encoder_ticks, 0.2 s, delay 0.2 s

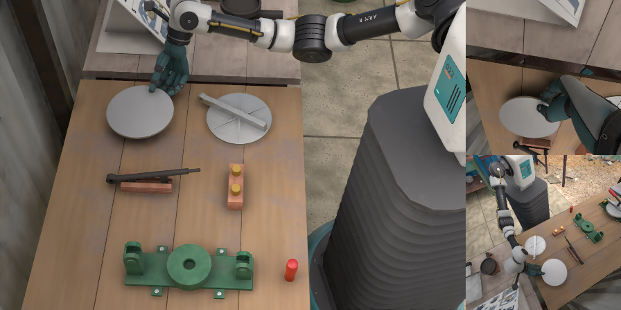R joints 39 30 68 48 -90 127, 612 -390 45, 64 65 -41, -29 -29 -91, 0, tips 16 40 123, 21 55 126, 7 56 126, -12 58 121, -28 51 109. Torso joints 329. Base. Camera 645 605 1148, -14 -56 -82, -98 22 1
2497,2386,2824,2598,1024,3496,0,16,40,123,21,55,126,7,56,126,-12,58,121,-28,51,109,329,0,0,2048

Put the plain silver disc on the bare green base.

2477,2406,2838,2653,1052,3494,0,22,79,100,19,29,112,5,41,118,-12,53,119,-28,51,109,329,0,0,2048
